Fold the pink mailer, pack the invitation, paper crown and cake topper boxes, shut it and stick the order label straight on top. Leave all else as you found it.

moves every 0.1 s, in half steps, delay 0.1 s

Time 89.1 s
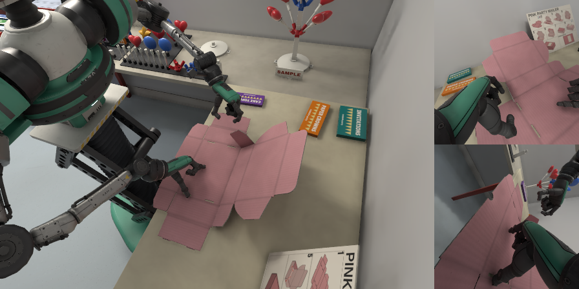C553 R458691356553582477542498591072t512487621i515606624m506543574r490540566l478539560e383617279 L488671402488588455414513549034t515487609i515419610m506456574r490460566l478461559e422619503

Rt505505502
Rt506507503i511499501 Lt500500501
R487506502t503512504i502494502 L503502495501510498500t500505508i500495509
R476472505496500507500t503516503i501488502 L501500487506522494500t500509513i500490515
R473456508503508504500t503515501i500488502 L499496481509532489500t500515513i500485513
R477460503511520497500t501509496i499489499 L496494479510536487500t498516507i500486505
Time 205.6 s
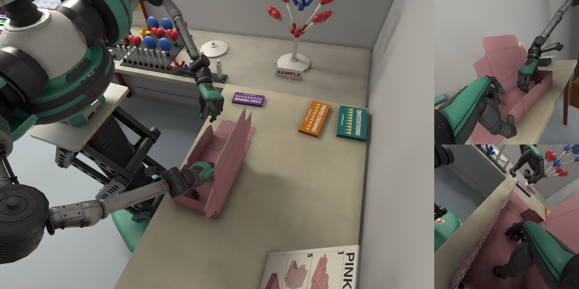C553 R465690350504600499540500591074t516501624i521590625m504590625r487591622l473591609e408590282 L469671404485578440443543570034t515487610i515419611m506456574r490460566l479461560e431596509

Rt498503501
L504500497
L504504497
Rt498504500i499502500 L503530490
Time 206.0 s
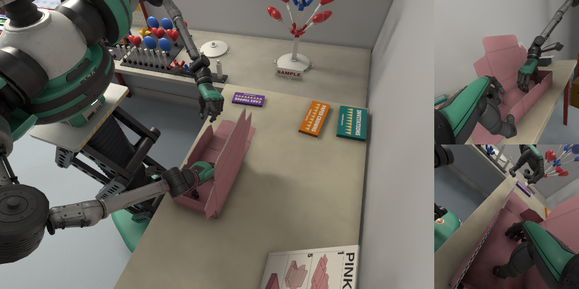C553 R465689350503600499540500591074t516501624i521590625m504590625r487591622l473591609e408590282 L470671404485578440443543570034t515487610i515419611m506456574r490460566l479461560e431597509

Rt498504500 L502560480
L503570474
Rt497504501 L508558477
L526534482499504497500
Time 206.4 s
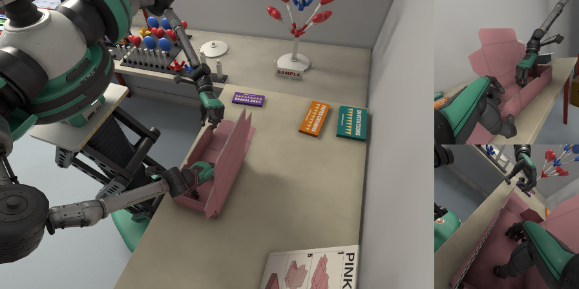C553 R465690350503600499540500591074t516502624i521590625m504590625r487591622l473591609e408590282 L470681400485578440443543570034t515487610i515419611m506456574r490460566l479461560e430609505

Rt497505501 L544510483496512491500
L546496480493522487500
L536492477491528483500
L526492474490530481500
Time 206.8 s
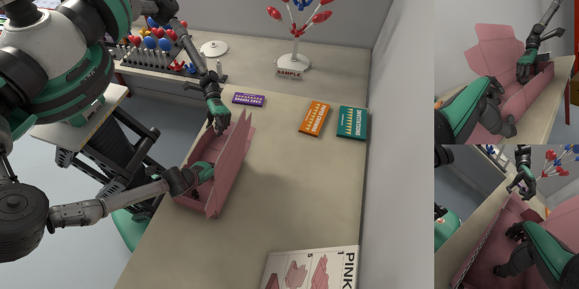C553 R465689350503600498540500591073t516502625i521590625m504590625r487591622l473591609e409590282 L476684397484577439454549574034t516487610i515419611m506456574r490460566l479461560e436614500

Rt497505500 L520494472488530480500
Ri499502500 L516494468488530480500
Rt497506500 L512494466488530480500
Ri499502501m501500501 L509494464488530480500t499499499
